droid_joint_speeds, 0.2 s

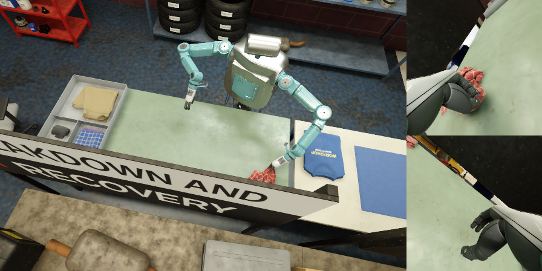R joints 66 64 -61 128 48 -73 53, 478 -240 153, 5 1 -100, 99 16 5, 47, tips 15 16 124, 21 78 126, 4 78 125. L joints 50 84 -69 89 112 -25 -38, 474 478 37, 10 -3 -99, -91 40 -10, 0, tips 14 -46 122, 21 -52 125, 4 -51 124. Torso joints 302. Base. Camera 1263 366 1585, -40 -24 -89, -59 81 5

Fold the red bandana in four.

[0.00, 0.00, 0.00, 0.00, 0.00, 0.00, 0.00, 0.51, 0.000, 0.000, 0.000, 0.000, 0.000, 0.000, 0.000, 0.000, 0.000, -0.11, 0.38, -0.18, 0.71, -0.88, 0.44, 1.19, 1.00, 0.000, 0.000, 0.000, 0.000, 0.000, 0.000, 0.000, 0.000, 0.000, 0.000, 0.000, 0.000, 0.00]
